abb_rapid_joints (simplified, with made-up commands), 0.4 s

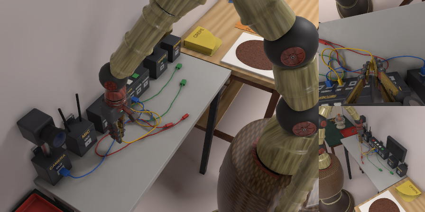R joints -21 23 14 110 -6 30 32, 538 176 77, 8 -3 -100, 12 99 -2, 11. Torso joints 225. Base. Camera 49 683 910, 38 -60 -71, -85 -53 0
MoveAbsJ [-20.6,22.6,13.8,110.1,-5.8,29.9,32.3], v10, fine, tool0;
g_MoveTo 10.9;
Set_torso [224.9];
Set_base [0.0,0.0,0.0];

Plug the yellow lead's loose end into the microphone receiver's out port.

MoveAbsJ [-24.8,29.3,13.1,102.2,-4.4,31.3,28.2], v200, fine, tool0;
g_MoveTo 0.1;
